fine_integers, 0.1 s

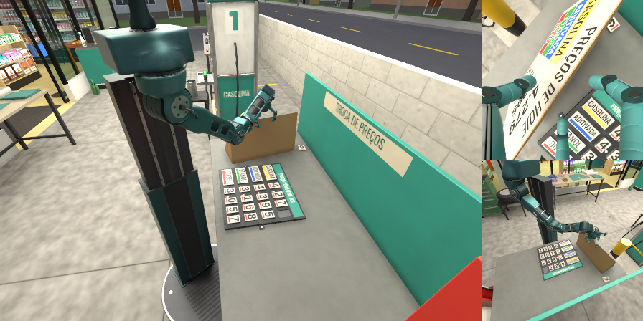R -130 589 247, -14 31 -94, 94 -26 -22, 84, tips 0 -50 152, 43 25 152, -43 25 152. Base. Camera 674 -217 819, -63 50 -60, 63 77 -2
-13037,58921,24650,-22569,-16624,-1032,8353,0,-5014,15236,4335,2503,15237,-4330,2500,15231,0,0,0

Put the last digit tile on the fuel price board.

-12679,58243,26933,-22593,-16642,-1024,8463,0,-5083,15228,4350,2553,15239,-4322,2497,15246,-9,-1,-4
